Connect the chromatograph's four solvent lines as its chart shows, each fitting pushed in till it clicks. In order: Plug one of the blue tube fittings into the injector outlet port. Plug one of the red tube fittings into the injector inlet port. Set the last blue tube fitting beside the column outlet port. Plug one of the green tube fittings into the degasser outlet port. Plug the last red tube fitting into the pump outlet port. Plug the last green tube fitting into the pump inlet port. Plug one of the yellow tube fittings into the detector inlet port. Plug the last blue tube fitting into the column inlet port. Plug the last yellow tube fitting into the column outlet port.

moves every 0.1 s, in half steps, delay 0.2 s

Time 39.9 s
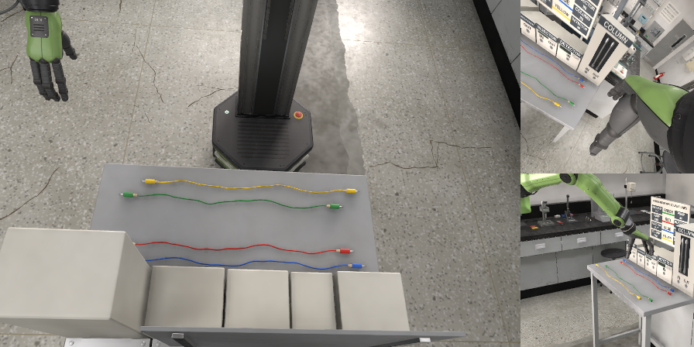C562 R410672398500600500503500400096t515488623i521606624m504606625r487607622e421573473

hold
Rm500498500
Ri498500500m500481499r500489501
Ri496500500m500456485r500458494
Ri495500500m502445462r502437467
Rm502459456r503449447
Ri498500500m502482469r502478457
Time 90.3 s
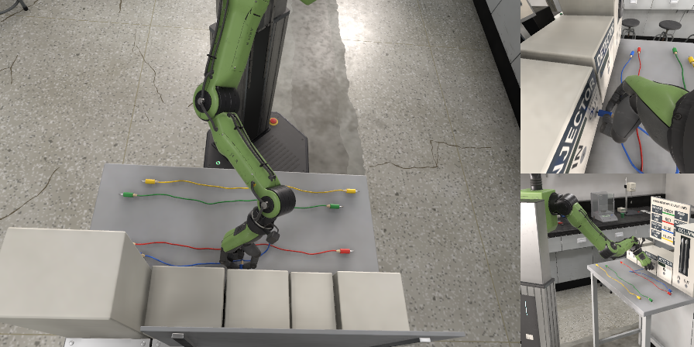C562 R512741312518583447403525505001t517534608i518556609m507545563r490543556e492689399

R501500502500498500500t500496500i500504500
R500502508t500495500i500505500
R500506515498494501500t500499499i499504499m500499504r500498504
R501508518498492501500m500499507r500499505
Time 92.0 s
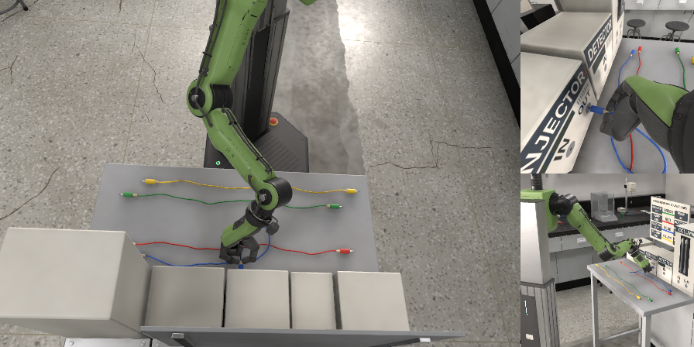C562 R512743316521582447403524499000t517536607i518556609m506543574r490541566e487690403

Rt501505497i501494496m500500498r500500498
Rt501508495i502491494m500500497r500500497
Rm500500497
Rm500500497r500500497
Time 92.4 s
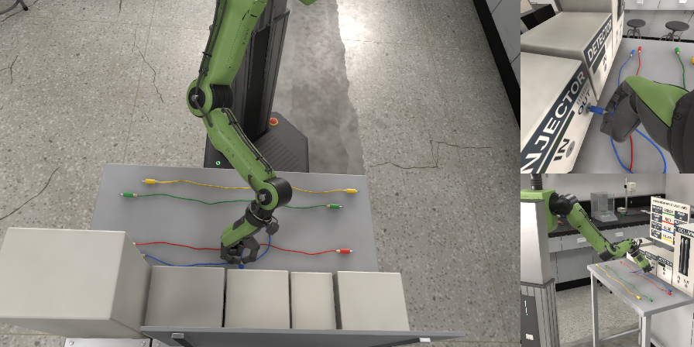C562 R512743316521582447403524499000t517536606i519553608m506543574r490541566e487690403

Rm500500497r500500497
Rm500500497
Rm500500497r500500497
R503498497
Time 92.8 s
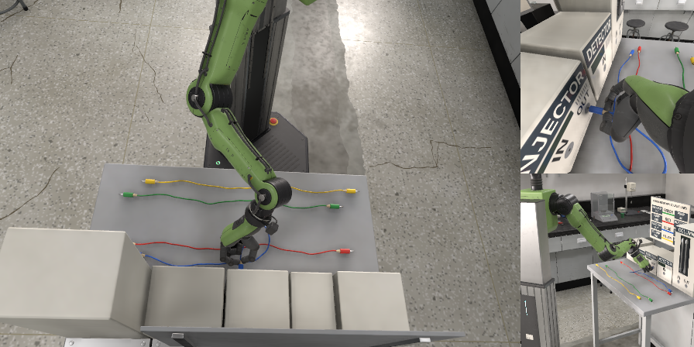C562 R512743316521583448403524499000t518537606i522553609m506543569r490541561e487690403

R504498493m500500497r500501497
R505496488
R506494486m500500497r500501498
R507494483
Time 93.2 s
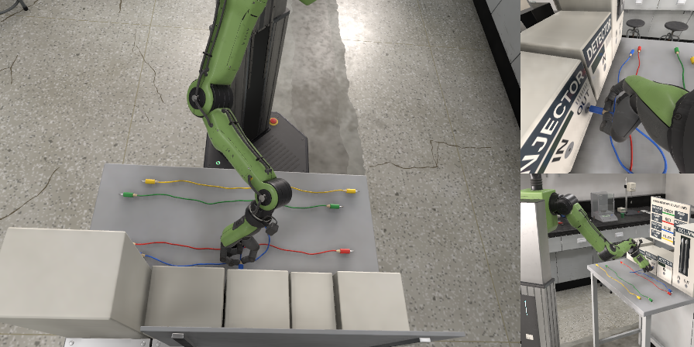C562 R512744316521583448403524499000t518537606i522553608m506544566r490541558e488690403

R506496479
R508494477498498499500m500501499r500501499
R509494476
R508496479
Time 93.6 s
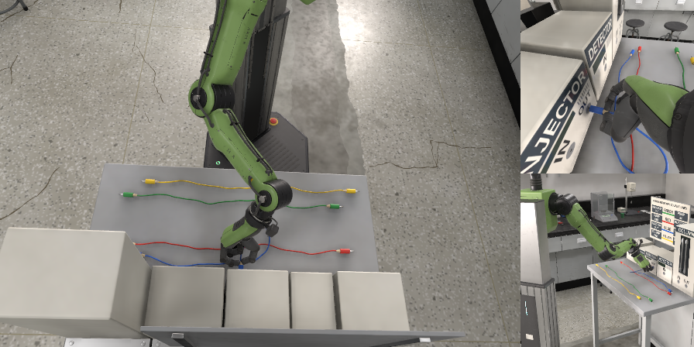C562 R512743315521583448403524499000t518537605i522553608m506544563r490542557e489690402

R507494481
R506492479498498499500
hold
hold
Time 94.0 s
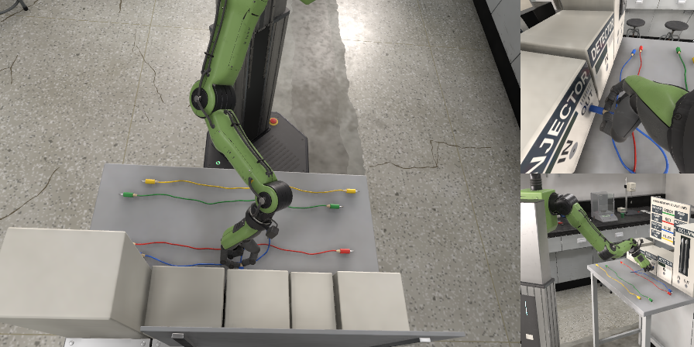C562 R512744314521583448403524500000t518537605i522553608m506545563r490543556e489690402

R503496489t500506498i499493496m500500501
R500498500500500500500t500499501i498500498m500499505r500499504
R498490507501500504500t499492501i497509499m500501507r500499505
R495482512502498506500t499490501i496514500m500501508r500497507
R491472517503496510500t499491501i497514501m500500506r500498507
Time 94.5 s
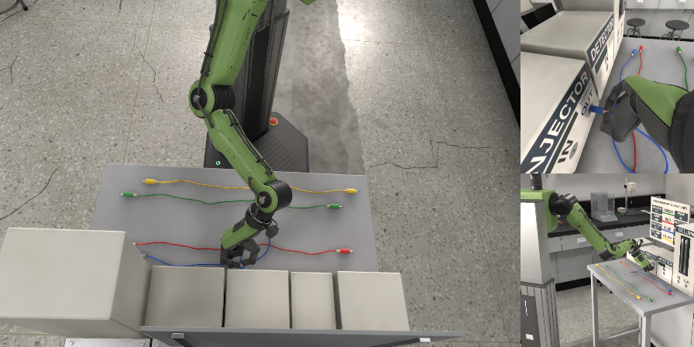C562 R512743314521583448403524500000t518536606i520554607m506544566r490542558e488690402

R489464520504492513500t500495500i498507500m500499504
R482464516508484519500t500498500
R474466510509478522500
R468470506512478526500m500500501
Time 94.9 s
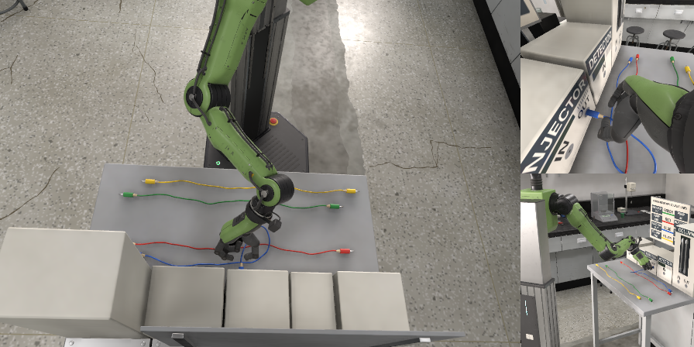C562 R510738318517585450402518497014t517527607i517568608m506544573r490540565e485689403

R464474505512478526500
R462480505512476526500
R458484505513476528500
R458488505515476527500
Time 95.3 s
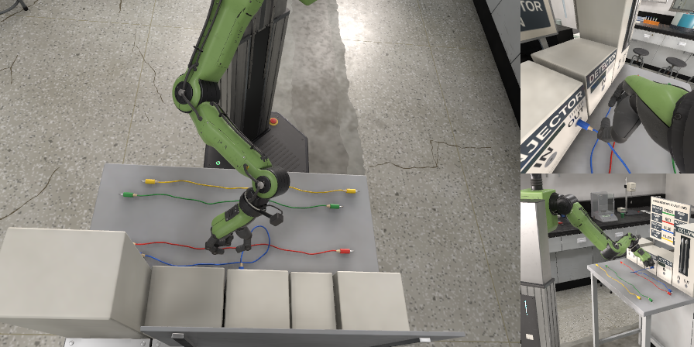C562 R504732319509590458402502482015t517526606i517568607m506544574r490540566e479685402

R458490505514476525500
R458492505512478526500
R456494505514478525500
R458496505514478525500
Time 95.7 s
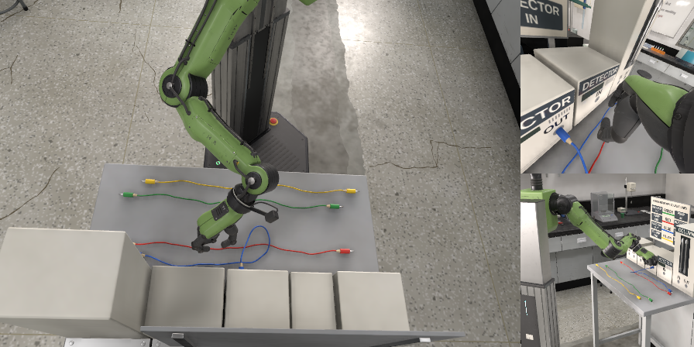C562 R494730321498595468408486465015t517526606i517568607m506544574r490540566e472681402

R457496503514476525500
R455496503514476525500
R455498503515478527500
R455500503516478526500
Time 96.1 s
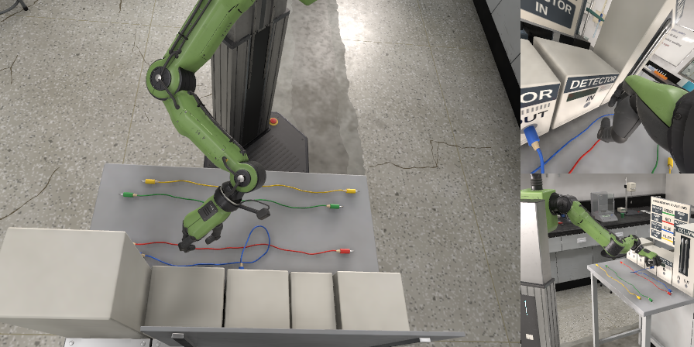C562 R485729322485596476419474448015t517526606i517568607m506544574r490540566e465675402

R456502505516478524500
R458502505516478524500
R455502503516476524500
R455504503518476524500
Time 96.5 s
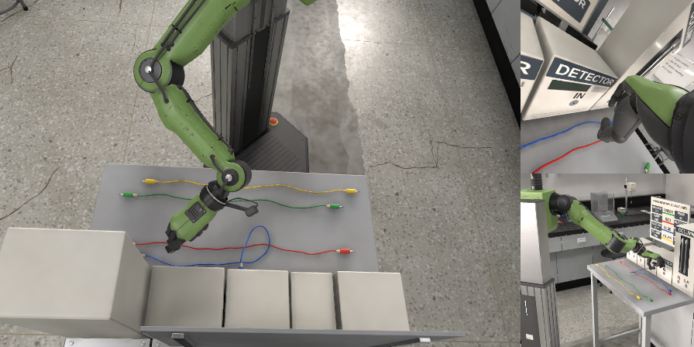C562 R475729323470594483434467432015t517526606i517568607m506544574r490540566e459670403

R455506503518478524500
R455510503518478524500
R453512504519478521500
R451516505519476521500
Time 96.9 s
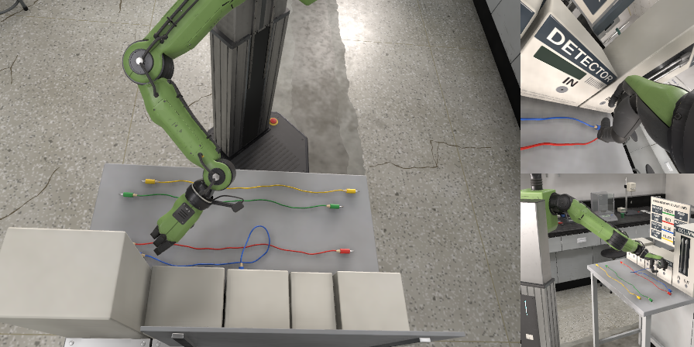C562 R463730324455588488455466417015t517526606i517568607m506544574r490540566e454663403

R449518505521476521500
R449524505520476519500
R447528506522478516500
R446532508522478516500
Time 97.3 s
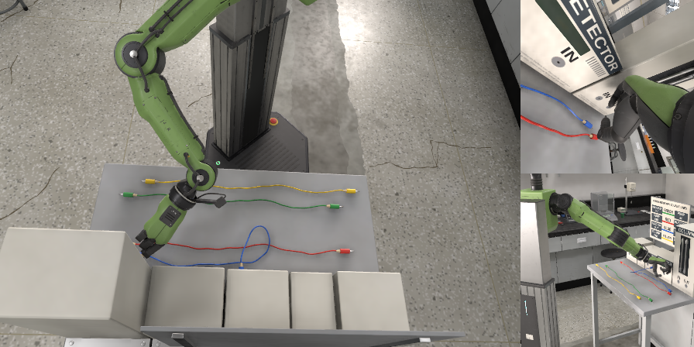C562 R454732325444583492473472408015t517526606i517568607m506544574r490540566e451659404

R449534511521478514500
R455530512520482511500
R463526509515484508500
R471518507512488507500
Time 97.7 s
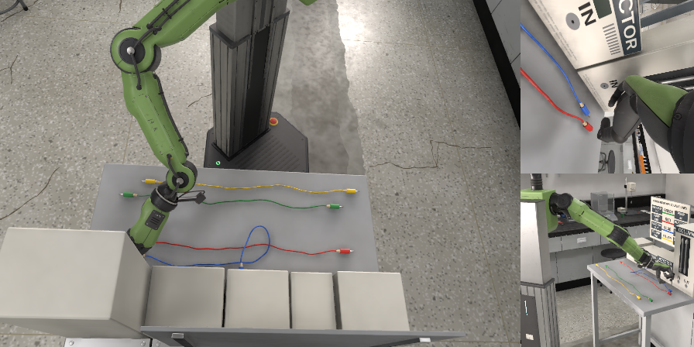C562 R443739326436577495491486401015t517526606i517568607m506544574r490540566e449658405

R479512506507492504500
R489508504505496503500
R494504502
hold
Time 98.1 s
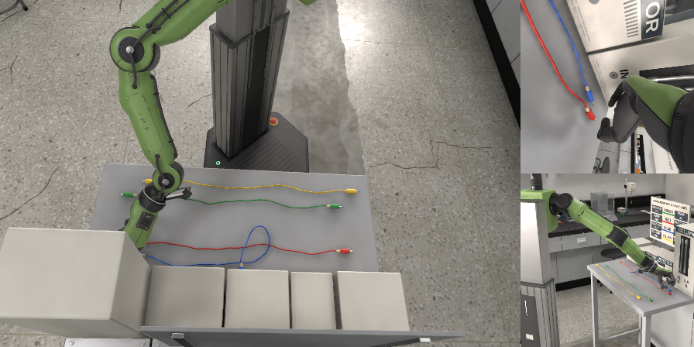C562 R436743328433574496501494400015t517526606i517568607m506544574r490540566e449659407

hold
hold
R500510500504496499500
R500522500505492496500
R500532500507494496500
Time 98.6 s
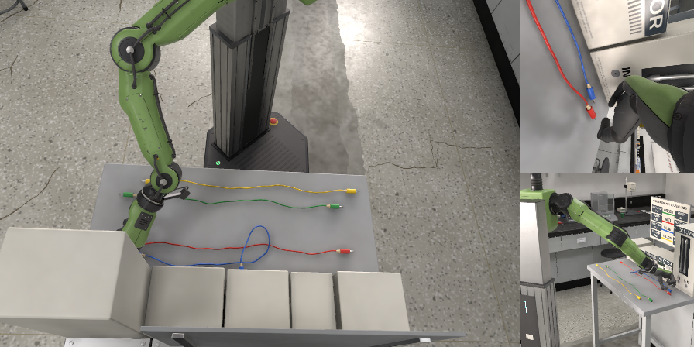C562 R435743328432573496502496400015t517526606i517568607m506544574r490540566e449659407

R502534499505498496500
R502528499503508497500
R502518499500514500500
R502510499500516500500
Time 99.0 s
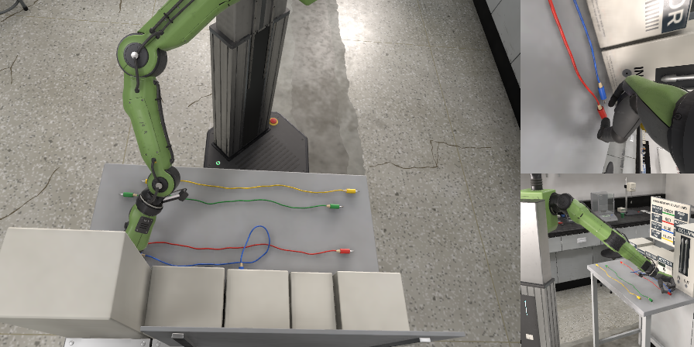C562 R435750328434575497504500400015t517526606i517568607m506544574r490540566e451664409

R501510502500516500500
R500508500500514500500i500499501
R501506502500510500500
R501506502
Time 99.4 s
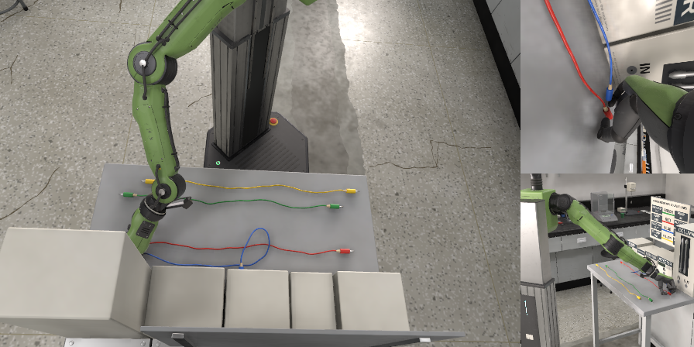C562 R435753328434575505493500400015t517526606i517568607m506544574r490540566e455670408

hold
hold
R498502501502494499500t501504500i500495500
R498498501502488499500t501505500i501495500
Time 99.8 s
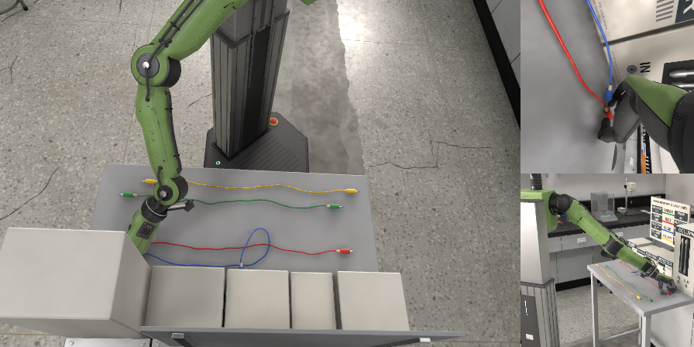C562 R436753328435576507489499401015t517526606i517568608m506544574r490540566e457672408

Ri501495500
R500498500500496500500i500495500
Ri500495500
Rt500501500i501495500
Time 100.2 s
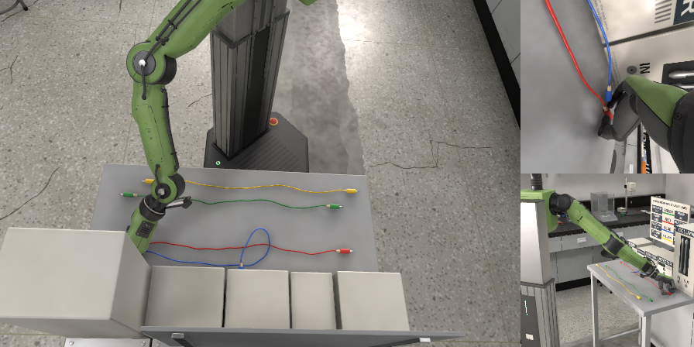C562 R435753328435576503494500400008t517531606i518563608m506544574r490540566e455670408

Rt500503500i501495500
Rt500504500i501495500
R501500502t500502500i500499500
Rt501507496i501492495m500500499r500500499
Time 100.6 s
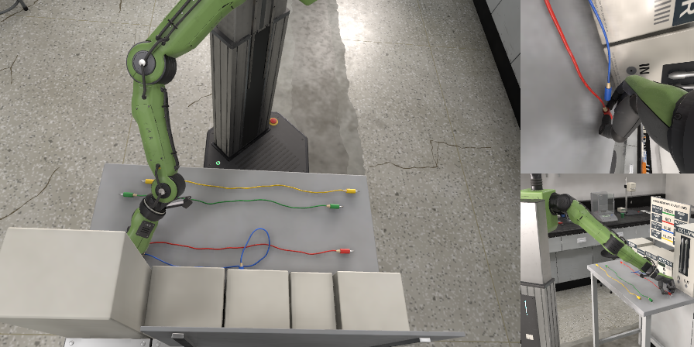C562 R435752328435576503495500400003t517533607i519557608m506544574r490540566e455670408

Rt502516490i503484488m500500497r500500497
Rt503524484i505477482
Rt503520487i505480485m500500497r500500497
Rt503519488i504481486m500500497r500500497
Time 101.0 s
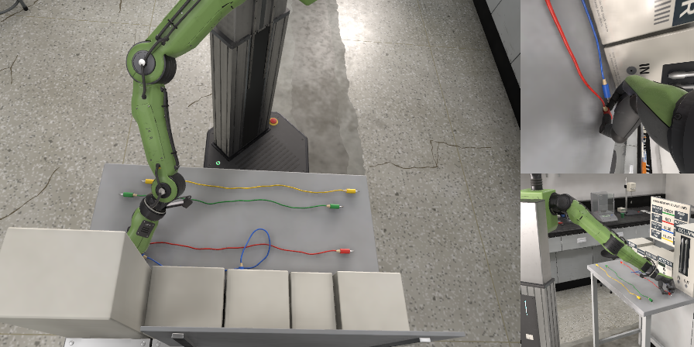C562 R435752328435576503495500400002t518534606i519557608m506544572r490540564e455670408

Rt502515491i503484489m500500497
R500494500500496500500t501511494i503487492m500500497r500500497
R500486500501490502500t501514492i503485490m500500497r500501497
R503476497502486506500m500500497
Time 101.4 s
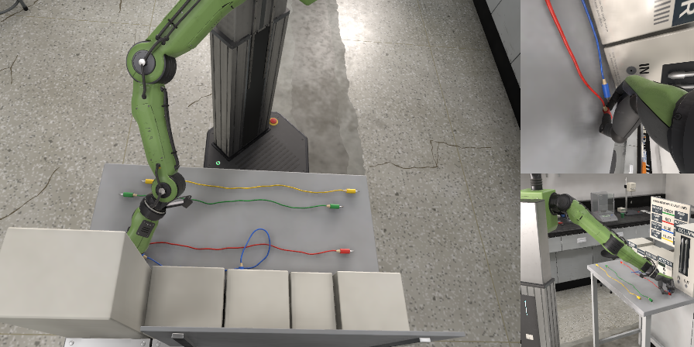C562 R436752328435576503495500400002t518534606i519557608m506544569r490540561e455670408

R510468497503484510500t500510494i502488493m500500497r500501497
R525462494507480517500m500500497r500501498
R541458491511478522500
R557456489514476525500m500501498r500501499
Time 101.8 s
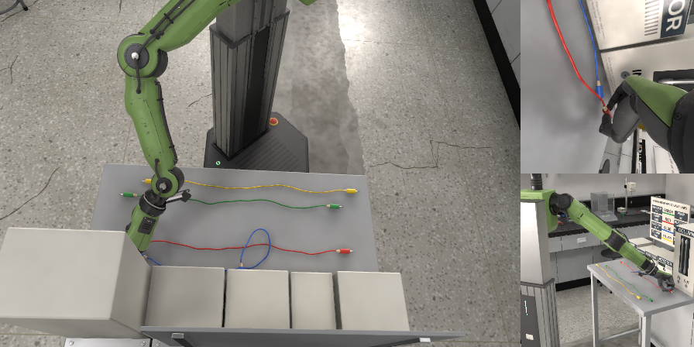C562 R437747328431572497506501400002t518534606i518557608m506544565r490541557e451665408

R564458489514476525500
R570458489515476523500
R572462490515474523500
R573466492517474520500
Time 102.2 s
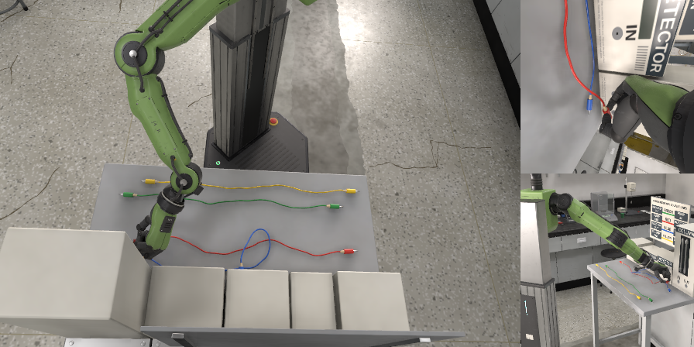C562 R448737325420560490522513403002t518534606i518557608m506545563r490542556e451661406

R575470492517474520500
R575478494518472518500
R575484494520472517500
R574488496520472517500t501511493i503487491r500501500
